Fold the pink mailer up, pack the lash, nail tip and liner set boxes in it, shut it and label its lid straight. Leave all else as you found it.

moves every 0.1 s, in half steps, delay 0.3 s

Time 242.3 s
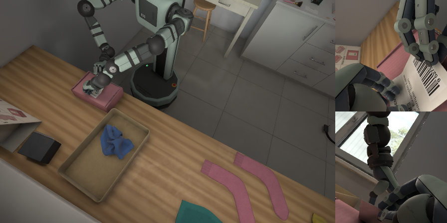C563 R427703404501550414469418452000t512533605i520544605m505548605r492535553e400664497 L419709386497600500597503475017t513476604i517447605m503446605r489446602e502643414

L502512504
Ri500498499 Lt500497500
Rt500502499m500499500
hold
hold
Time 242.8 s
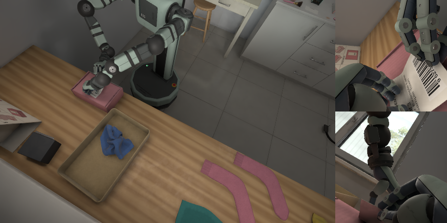C563 R427703404501550414469418452000t512534605i520544606m505548605r492535553e400664497 L419709386497600500597503475017t513476604i518447605m503446605r489446602e502643414

R502500502508496495500t500501500i500499500
R502500504517492489500t500500501i500500501m500501500 Lt500496500
R502498506521492488500t500499500i500501500
R501500508521490490500m500502500e476466528 Li499500500
R502500506523490490500t501499499i500502499m500502500 Lt500496499
